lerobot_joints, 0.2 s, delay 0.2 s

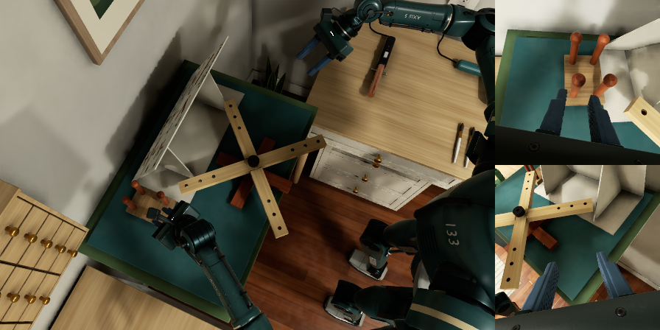R joints 84 65 -79 89 -64 55 -40, 568 -279 217, 43 61 -67, 82 -57 0, 51. L joints 70 40 -66 72 53 -56 -154, 704 276 136, 69 -6 -72, -11 -99 -3, 28. Torso joints 467. Base. Camera 374 374 1117, 19 -32 -93, -87 -49 -2
{"right_j1.pos": 83.9, "right_j2.pos": 65.5, "right_j3.pos": -79.2, "right_j4.pos": 88.7, "right_j5.pos": -64.3, "right_j6.pos": 55.4, "right_j7.pos": -40.0, "right_grip.pos": 46, "left_j1.pos": 70.0, "left_j2.pos": 39.7, "left_j3.pos": -65.9, "left_j4.pos": 72.1, "left_j5.pos": 52.5, "left_j6.pos": -55.8, "left_j7.pos": -153.6, "left_grip.pos": 26, "t1.pos": 467.2, "forward.pos": 0.0, "left.pos": 0.0, "turn_left.pos": 0.0}

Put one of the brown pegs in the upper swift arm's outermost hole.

{"right_j1.pos": 83.9, "right_j2.pos": 65.4, "right_j3.pos": -79.2, "right_j4.pos": 88.7, "right_j5.pos": -64.3, "right_j6.pos": 55.4, "right_j7.pos": -40.0, "right_grip.pos": 46, "left_j1.pos": 69.3, "left_j2.pos": 37.4, "left_j3.pos": -66.1, "left_j4.pos": 67.6, "left_j5.pos": 52.5, "left_j6.pos": -53.0, "left_j7.pos": -155.1, "left_grip.pos": 26, "t1.pos": 467.2, "forward.pos": 0.1, "left.pos": 0.0, "turn_left.pos": 0.0}
